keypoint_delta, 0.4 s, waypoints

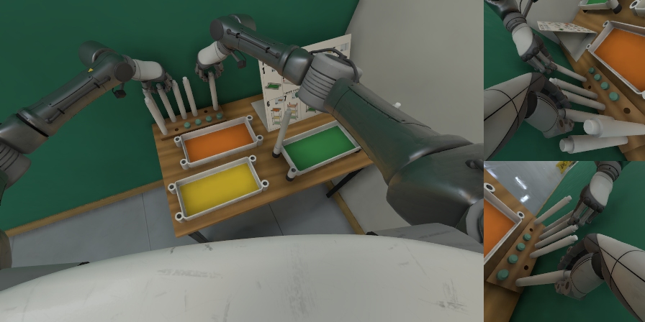R -120 550 676, -5 94 34, -99 0 -16, 20, tips 16 32 134, 26 68 136, 7 69 135, -11 44 71. L -307 549 604, -16 93 34, -91 0 -42, 19, tips 16 -33 134, 25 -69 135, 7 -68 136, -11 -43 71. Base. Head -6 61. Camera 751, 0 88 48, 100 0 0

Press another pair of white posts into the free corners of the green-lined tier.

R500502500483501497516501503t501509497i499493498m500496498r500500499 L501504500514499507481500492t502480493i499508498m500510496r500500497 B500500500
